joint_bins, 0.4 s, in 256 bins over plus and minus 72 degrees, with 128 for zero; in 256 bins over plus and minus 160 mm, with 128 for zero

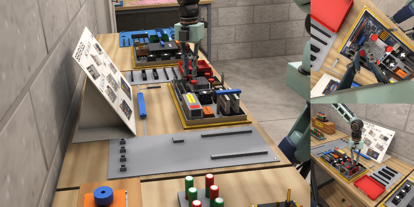R joints -3 38 -52 109 38 53 61, 400 -277 76, 0 1 -100, -77 64 1, 20. Torso joints 369. Base. Camera 637 1000 511, -7 -92 -40, -99 10 -6

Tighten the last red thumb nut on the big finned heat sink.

127 129 126 128 130 129 137 19 128 128 128 128
